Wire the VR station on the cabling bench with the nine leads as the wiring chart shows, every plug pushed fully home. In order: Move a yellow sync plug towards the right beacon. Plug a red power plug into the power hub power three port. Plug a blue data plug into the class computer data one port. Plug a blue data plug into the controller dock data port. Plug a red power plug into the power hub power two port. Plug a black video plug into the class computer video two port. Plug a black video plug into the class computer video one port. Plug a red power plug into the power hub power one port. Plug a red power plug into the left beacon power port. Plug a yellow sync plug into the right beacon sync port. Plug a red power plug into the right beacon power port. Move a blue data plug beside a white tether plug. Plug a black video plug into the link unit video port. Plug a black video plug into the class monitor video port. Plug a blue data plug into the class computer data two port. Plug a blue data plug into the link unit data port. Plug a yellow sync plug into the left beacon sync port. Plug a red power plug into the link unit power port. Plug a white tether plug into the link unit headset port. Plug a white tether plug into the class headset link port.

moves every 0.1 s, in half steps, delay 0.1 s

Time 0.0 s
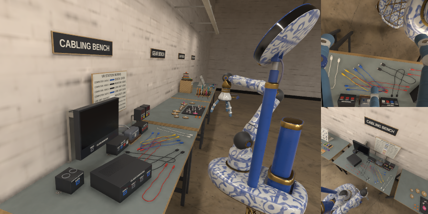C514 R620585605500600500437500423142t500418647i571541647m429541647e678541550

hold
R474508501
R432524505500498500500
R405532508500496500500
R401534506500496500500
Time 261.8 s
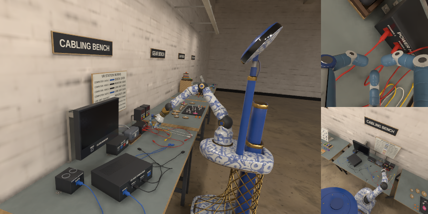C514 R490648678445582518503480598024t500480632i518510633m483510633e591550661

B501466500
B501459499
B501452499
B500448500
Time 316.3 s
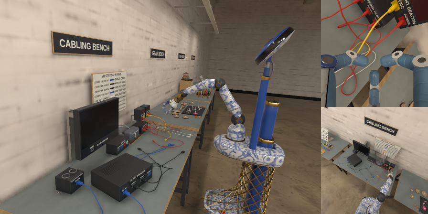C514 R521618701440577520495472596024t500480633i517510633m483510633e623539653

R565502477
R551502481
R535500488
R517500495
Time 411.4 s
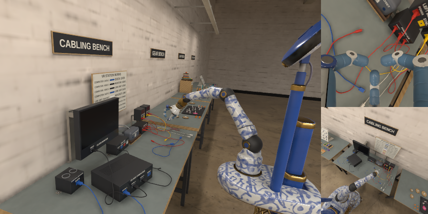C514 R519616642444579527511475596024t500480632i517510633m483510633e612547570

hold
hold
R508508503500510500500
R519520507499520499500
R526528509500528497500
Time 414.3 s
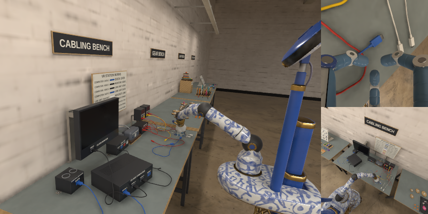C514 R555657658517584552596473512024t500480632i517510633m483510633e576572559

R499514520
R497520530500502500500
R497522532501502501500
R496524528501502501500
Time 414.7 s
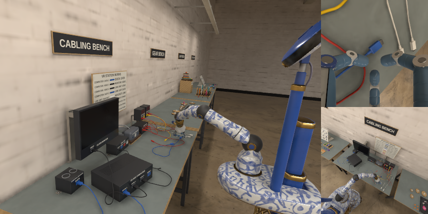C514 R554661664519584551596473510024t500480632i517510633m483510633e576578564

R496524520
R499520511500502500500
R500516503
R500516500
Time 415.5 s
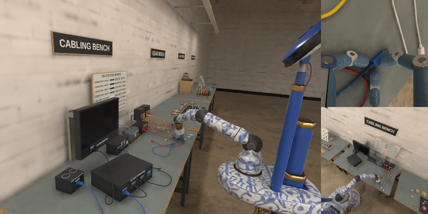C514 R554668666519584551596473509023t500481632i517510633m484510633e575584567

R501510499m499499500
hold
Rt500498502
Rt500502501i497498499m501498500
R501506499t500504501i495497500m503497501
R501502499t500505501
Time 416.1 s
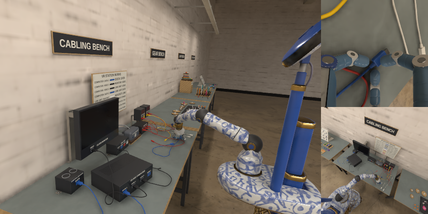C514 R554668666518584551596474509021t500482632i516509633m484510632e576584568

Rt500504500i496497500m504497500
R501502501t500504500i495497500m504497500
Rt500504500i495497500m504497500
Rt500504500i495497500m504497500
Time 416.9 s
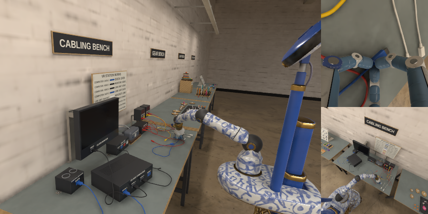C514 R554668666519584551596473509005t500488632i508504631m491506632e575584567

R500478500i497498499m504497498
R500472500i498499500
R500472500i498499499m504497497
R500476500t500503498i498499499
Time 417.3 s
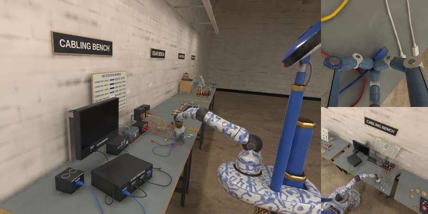C514 R554663666519584551596473509002t500490632i506503630m492506632e576582567

R500486500m505497497
hold
hold
hold
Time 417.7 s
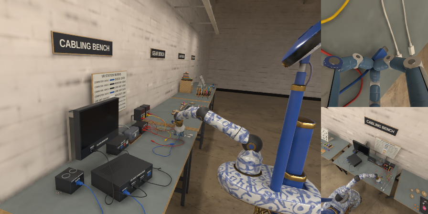C514 R554661666519584551596473509002t500490632i506503630m492506632e576580566

R500472500
R500440500t500508496i492496495m509494493
R501414499t500509494i491495493m511493490
R500398500t500510494i490495493m512492490
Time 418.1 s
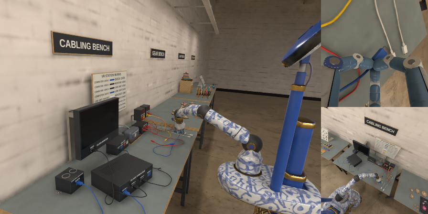C514 R554652666519584551596473509001t500490632i505503630m492506633e577577566

R500392500501498499500t500510493i489494492m513491489
R501392499506494497500t500511492i489494491m514491488
R501394499514486495500i488493490m515490487
R501394499522478494500t500512491
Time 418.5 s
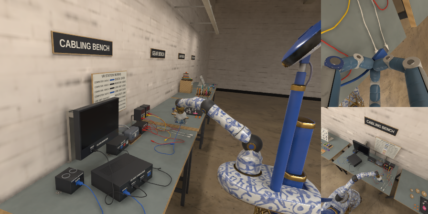C514 R554625666517581557595471513001t500490633i505503630m492506633e582564560

R502396496526474493500i487492489m516490486e524436449
R502396496526474493500t500513490i486492488m517489484e528438448
R502396496527474494500
R503396497527474497500t500514489i485492487m518489483
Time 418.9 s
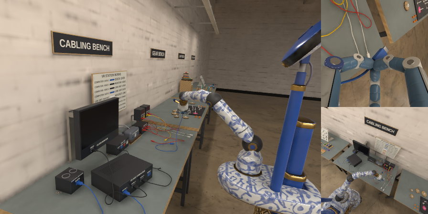C514 R554605666508569572590464524000t500490633i505503630m492506633e587553552

R502398496526474499500i484491486m519488482
R503396497527474500500
R503396497528472502500t500515488i483490485m520488481
R503396497528472502500
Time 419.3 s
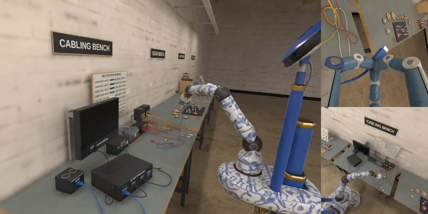C514 R554581666492553585584458534000t500490633i505503630m492505633e595542542

R503396497527474503500t500517487i482490483m521487479
R501396499527474506500
R503396500526472509500t500518485i481489481m522486477
R503398500526472509500t500518485i480489480m523486476
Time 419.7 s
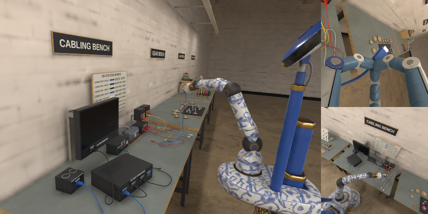C514 R554558665473534590578453542000t500491633i505503631m492506633e607534537

R503402500525474510500t500519484i480488479m523485475
R501406499522474510500i479488479m524485475
R501418499519478510500t500519483i479488478m524485474
R503434497516482509500t500520483i478487477m525484473
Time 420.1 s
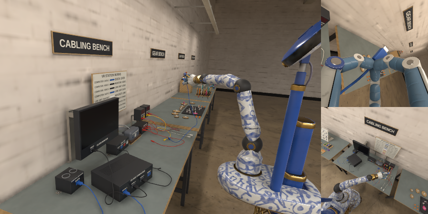C514 R554536666454516587573450547000t500491633i505503631m492506634e622529540

R499448496512484508500
R499452499511488506500t500521481i477487475m526484471
R499460499508490506500i476486474m526484470
R496476498504492504500t500520483i478487477m525485473
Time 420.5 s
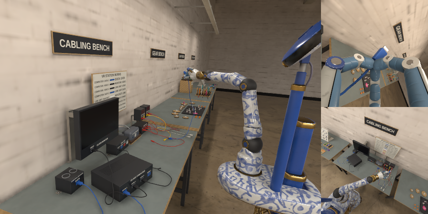C514 R554524665445506583571450550000t500491633i505503631m492506634e632529544

R500490500503496503500i479488478m524485474
Rt500518485i481489481m522486477
hold
hold
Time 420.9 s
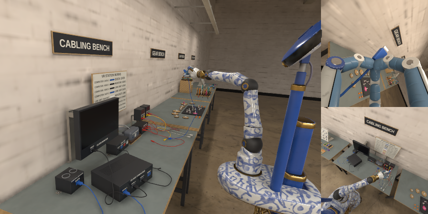C514 R554522665443503582570450551000t500491634i505503631m492506634e635529546

hold
hold
hold
hold
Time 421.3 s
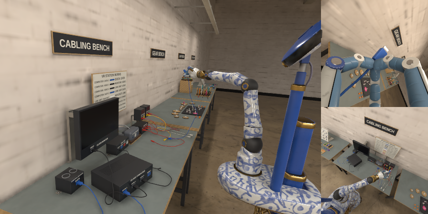C514 R554522665443503582570450551000t500491634i505503631m492506634e635529546

hold
hold
R490502474499498499500
R480504448495498497500
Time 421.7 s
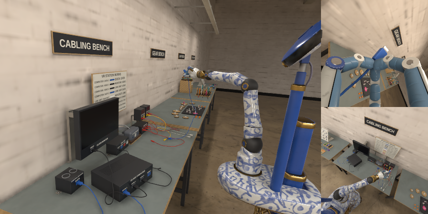C514 R554522664443504582570450551000t500491634i505503631m492506634e635529546

R474504426493498495500
R472506418493496495500t500520482i478487476m525484472
R472506412493496495500t500522480i476486473m527483469
R470508406492498494500t500523478i475485470m528482466
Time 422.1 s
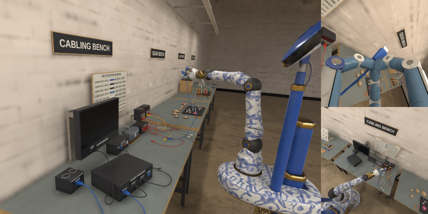C514 R548524648440509580567450556000t500491634i505503631m492506634e634526535

R467508403490498495500
R464508403490498495500e526498466
R463512402492496494500
R463512402492496494500
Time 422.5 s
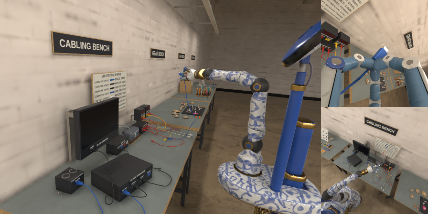C514 R541526626439516578564451560000t500491634i505503631m492506634e639525525

R466514402490496492500
R466518402490496492500
R466522402492496494500
R467522403490496495500
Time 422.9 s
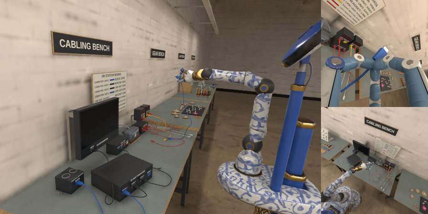C514 R534530604438523575560452564000t500491634i505503631m492506634e644525520

R467526403489496494500
R470528406492496494500
R471530405492494494500
R472534406492496494500
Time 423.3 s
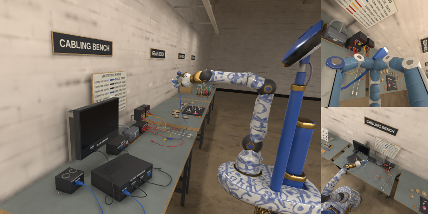C514 R527536583437530572556454569000t500491634i505503631m492506634e645525518

R474538408492496494500
R472542409490496492500
R476546411490496492500
R476550414492496494500
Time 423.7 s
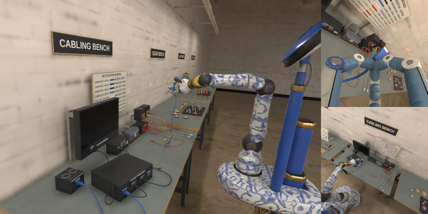C514 R522545562437538568551455573000t500491634i505503631m492506634e643525517

R479554417492496494500
R480560418492496491500t500522481i476486474m527483470
R483566421492494491500t500519485i480488480m523485476
R487572426492494494500t500519484
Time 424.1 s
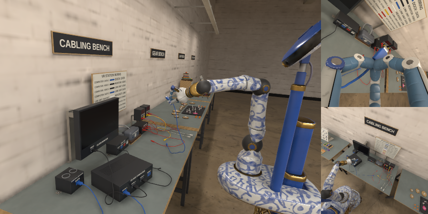C514 R517560541437546563546457578000t500491634i505503632m492506634e636525519

R491576430492496494500i479488479m524485475
R492578434492496494500t500518484i480488480m523485476
R493582442492496494500
R497586446492496491500
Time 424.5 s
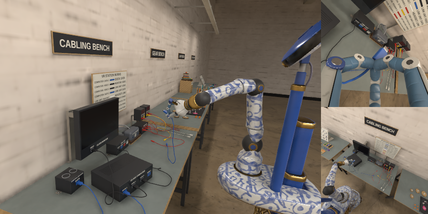C514 R516575528437551559543459581000t500491634i505503632m492506634e630526520

R500590449492496491500t500519484i479488479m524485475
R503592452492496494500t500520482i478487477m525484473
R502574463493496495500i478487476m525484472
R501550477496496496500
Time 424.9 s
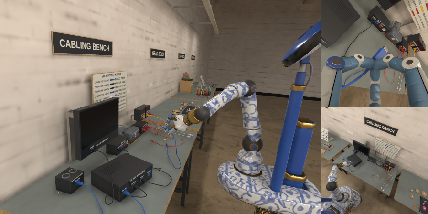C514 R516595517438557554538461584000t500491634i505503632m492506634e621528521

R501538483496498496500t500521481i477487475m526484471
R502536485496498496500t500518484i480488480m523485476
R499536484497498497500e496502471
R501538486497498497500e509500444
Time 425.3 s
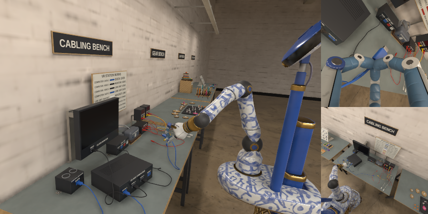C514 R516604513440560552536462585000t500491634i505503632m492506634e615530521

R502536482495498497500t500520482i478487476m525484472e512502438
R501536483495498497500t500522479i476486472m527483468e510504440
R501538486497498497500t500524477i474485469m529482464e505508442
R501538483497498497500e503512446
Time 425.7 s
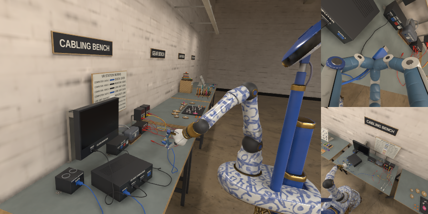C514 R516613509440563550534464587000t500491634i505503632m492506634e617530509

R500554479496498496500t500522479i475486472m527483468e498520435
R499578472495496494500t500519483i479487478m524485474e489530416
R496592466495496494500e482540411
R495596470492496494500t500521480i477486474m526484470e478550415
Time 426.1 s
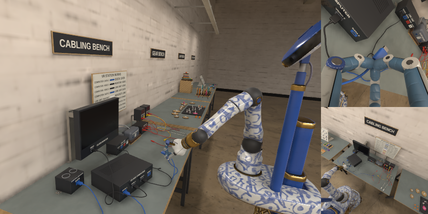C514 R516627503441566546530465589000t500491634i505503632m492506634e616535493

R490598474492496494500t500523478i475485470m528482466e473558419
R486596478493496493500t500524477i474485469m529482464e467564427
R477588489493496493500e461562444
R467574502493496493500e455554468
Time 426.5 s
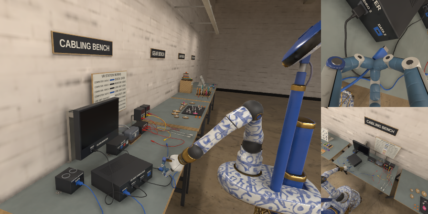C514 R513649498444572542527468591000t500491634i505503632m492506634e610548475

R467550514495496494500e458540489
R469526520
R479508516
R493502507t500522479i475485472m527483468
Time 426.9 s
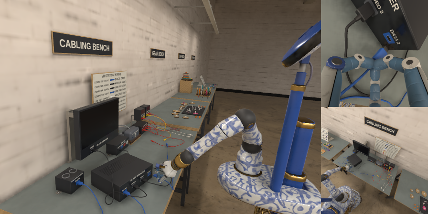C514 R506659500446574539524469592000t500492634i505503632m492506634e601557471

Rt500519483i479487478m524485474
Rt500518484i480488480m523485476
hold
R497500497497500503500
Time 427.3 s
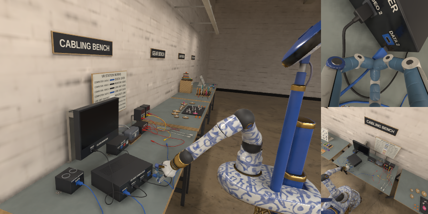C514 R506659501445574539524470592000t500491634i505503632m492506634e600557471

R495500488494500511500
R492500491494500511500e513520470
R492500500e502514485
R490500507e496506498
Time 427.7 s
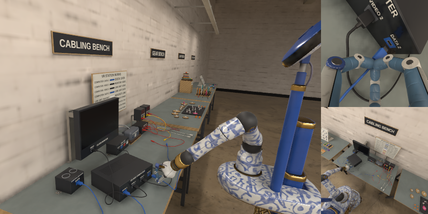C514 R504659499441573536525474593000t500491634i505503632m492506635e602560468

Re497502500
hold
hold
R500500500
R499498501499502501500
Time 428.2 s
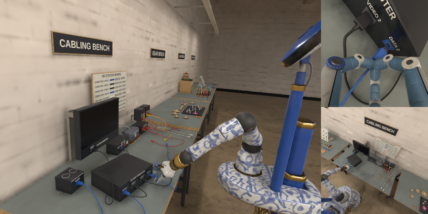C514 R503659500441573536525474593000t500491634i505503632m492506635e601560467

R494498503497504500500
R491500505497504500500
R488500508
R490498507
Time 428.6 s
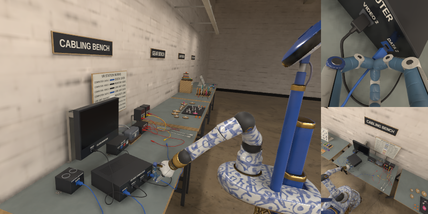C514 R502659500442573536528476593000t500491634i505503632m492506635e600560468

R493498507
R494500505t500520483i479488478m524485474
R494500505t500521480i477486474m526484470
Rt500523478i475485470m528483466
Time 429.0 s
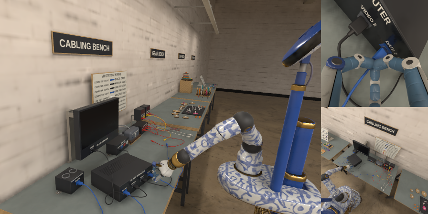C514 R501659501442573536527476593000t500491634i505503632m492506634e599560469

Rt500524477i474485469m529482464
hold
R494500505
R492500510
R489500512
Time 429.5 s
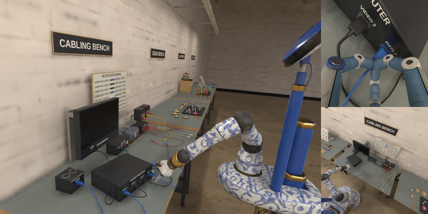C514 R501659501442573536527476593000t500491634i505503632m492506634e598560470

R487498512
R485500513
hold
hold
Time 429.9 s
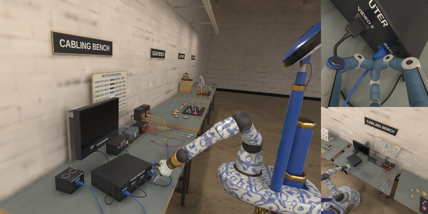C514 R500659502442573536527476593000t500491634i504503632m492506634e597560471

hold
R497500503
R503500497
R503500497
Rt500523479i475485471m528483467
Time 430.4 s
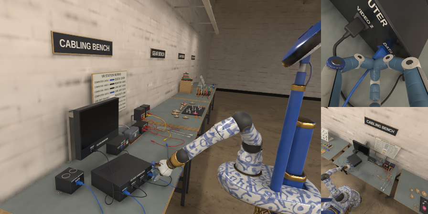C514 R500659502442573536528476593000t500492634i505503632m492506635e598561470

Rt500521481i477486475m526484471
Ri476486474m526483470
Rt500522480i476486473m527483469
R499498501t500515486i483490482m520487478
R497498503t500501494i499499494m504496491
Rt500490498i511506500m492503497
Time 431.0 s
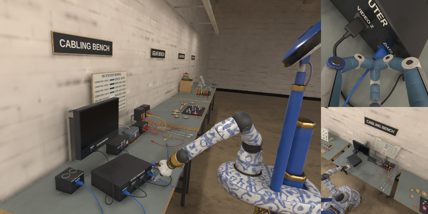C514 R500659502442573536528476593000t500491633i505503631m492506634e598561470

R503494497t500488499i513508501m490505498
R516476488i511507503m489505501
R529458482500498500500t500496501m494503502
R534446481500484500500i502501501m499501501
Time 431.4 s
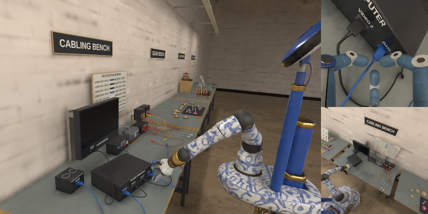C514 R502655500442573536527476593024t500480632i516510632m483510632e599559470

R531440483500470500500
R519440494501468499500t500501500m501499500
R507446499501472499500
R499458501500478500500
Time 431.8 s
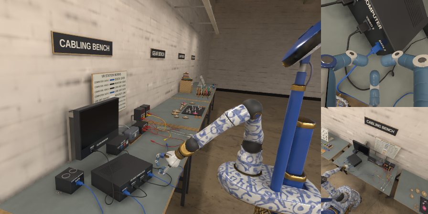C514 R507642498436573524508475597024t500480633i517510633m483510633e610547477

R499470501500486500500
R499484501500494500500
hold
R500500500
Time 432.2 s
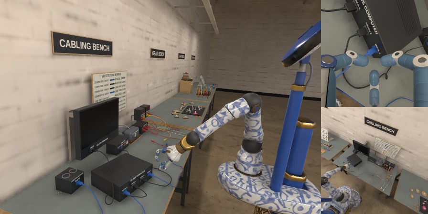C514 R507637498434573518499475597024t500480633i517510633m483510633e612541484

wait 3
B501498500
B504491500
B508482500
B513473499
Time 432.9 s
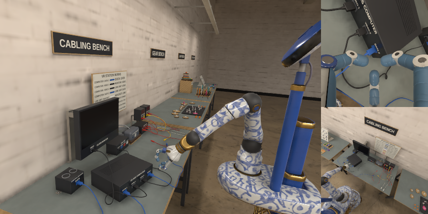C514 R507637499434573518499475597024t500480633i517510633m483510633e612541486

B517465499
B520458500
B524451500
B526446499
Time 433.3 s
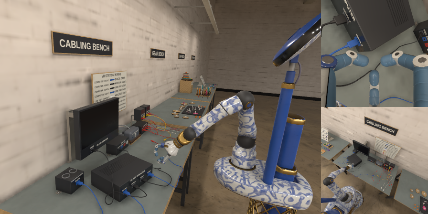C514 R504637516434573518499475597024t500480633i517510633m483510633e609541503

B527442499
B528440499
B529440499
B529441499
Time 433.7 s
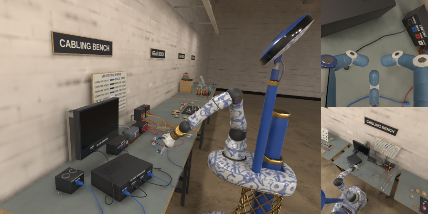C514 R501637544434573518499475597024t500480633i517510633m483510633e606541530

B527443499
B525447499
B522453499
B520460499
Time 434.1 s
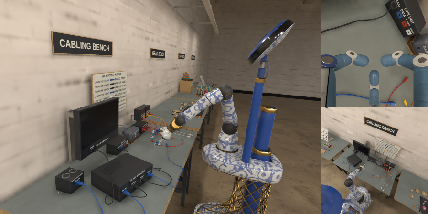C514 R497637572434573518500476597024t500480633i517510633m483510633e602541558

B516468500
B511476500
B507485500
hold
